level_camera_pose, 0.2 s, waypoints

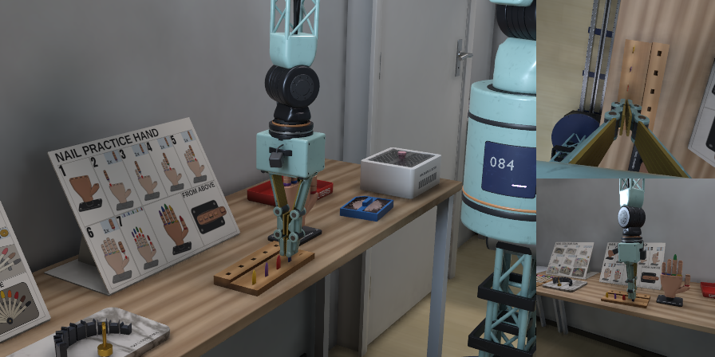R 46 572 1478, 0 100 0, -85 0 53, 0. Camera 623, 0 28 96, 100 0 0
R512643620500600500415500553000

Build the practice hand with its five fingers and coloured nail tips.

R512635620500600500415500553000
